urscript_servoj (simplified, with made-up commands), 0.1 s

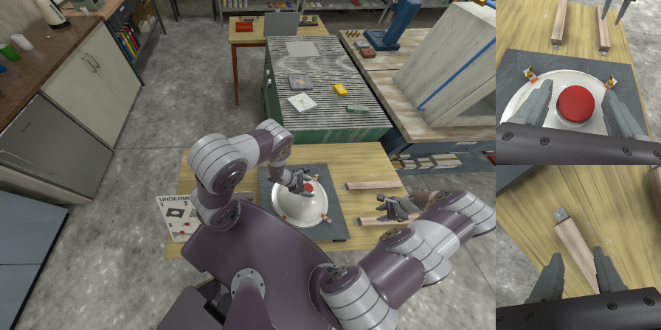R joints 24 83 -14 77 1 35 47, 519 -389 127, 0 1 -100, 95 32 0, 42. L joints -16 14 83 76 134 49 6, 406 -35 213, 43 -68 -59, -85 -53 0, 70. Torso joints 924. Base. Head 34 60. Camera -1 36 946, 41 28 -87, 56 -83 0
right: servoj([0.4144, 1.4416, -0.2396, 1.3383, 0.0117, 0.6047, 0.8230])
right: rq_move(141)
left: servoj([-0.2767, 0.2476, 1.4518, 1.3271, 2.3462, 0.8606, 0.1034])
left: rq_move(66)
set_torso([0.924])
set_base([0.000, 0.000, 0.0000])
set_head([0.6000, 1.0517])

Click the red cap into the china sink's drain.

right: servoj([0.4140, 1.4433, -0.2400, 1.3357, 0.0114, 0.6062, 0.8236])
left: servoj([-0.2765, 0.2489, 1.4519, 1.3254, 2.3465, 0.8608, 0.1029])
left: rq_move(44)
set_head([0.5985, 1.0515])
